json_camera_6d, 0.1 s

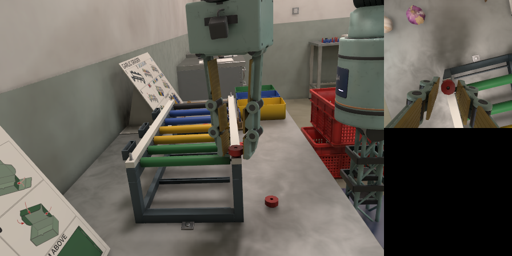R 79 26 546, 9 94 33, -88 -8 47, 36. Base. Camera 372, -9 -94 -32
{"arm": {"position": [0.079, 0.026, 0.546], "rotation": [-0.465, 0.330, -0.821, -0.881, -0.079, 0.467], "gripper": 0.036}, "base": [0.000, 0.000, 0.000]}

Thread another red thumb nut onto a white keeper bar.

{"arm": {"position": [0.079, 0.019, 0.543], "rotation": [-0.465, 0.330, -0.821, -0.881, -0.079, 0.467], "gripper": 0.042}, "base": [0.000, 0.000, 0.000]}
